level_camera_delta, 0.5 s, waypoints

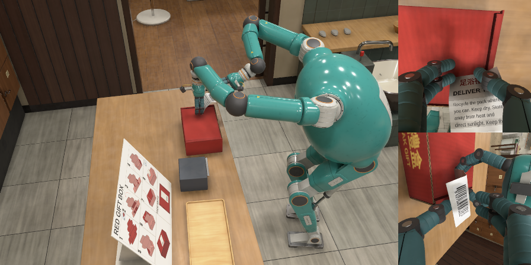R 31 1073 1508, -84 50 -21, -49 -86 -14, 32, tips 0 -25 145, 12 23 147, -12 23 146. L -47 1123 1471, -5 100 -1, -12 1 99, 26, tips 0 22 146, 12 -21 147, -12 -21 146. Base. Camera 1218, -3 65 76, 100 4 0

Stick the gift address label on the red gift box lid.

R501500500500500500501t500500500i500500500m500500500 L500501500500500500501t500501500i500500500m500501500 B500500500
